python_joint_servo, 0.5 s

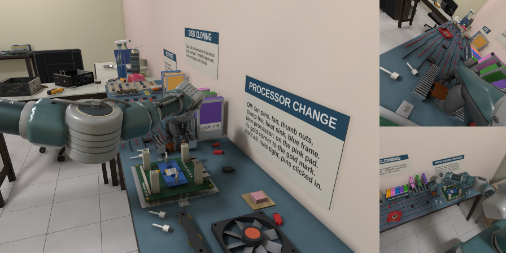R joints 76 21 -80 62 108 -63 -57, 627 26 19, 0 3 -100, 4 100 3, 38, tips 15 20 124, 24 73 125, 6 73 125, -10 40 65, -21 39 59. Torso joints 607. Base. Camera 371 -772 429, 34 86 -38, 93 -37 -1
arm.servo_j([1.322, 0.375, -1.401, 1.078, 1.876, -1.101, -0.987])
arm.gripper.move(0.038)
arm.move_thumb(0.015, 0.020, 0.124)
arm.move_index(0.024, 0.073, 0.125)
arm.move_middle(0.006, 0.073, 0.125)
arm.move_ring(-0.010, 0.040, 0.065)
arm.move_little(-0.021, 0.039, 0.059)
torso.move(0.607)
base.move(0.000, 0.000, 0.000)

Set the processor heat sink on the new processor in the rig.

arm.servo_j([1.361, 0.389, -1.384, 1.111, 1.876, -1.135, -0.944])
arm.gripper.move(0.022)
arm.move_thumb(0.016, 0.036, 0.121)
arm.move_index(0.023, 0.064, 0.124)
arm.move_middle(0.006, 0.064, 0.123)
arm.move_ring(-0.010, 0.040, 0.060)
arm.move_little(-0.020, 0.039, 0.055)
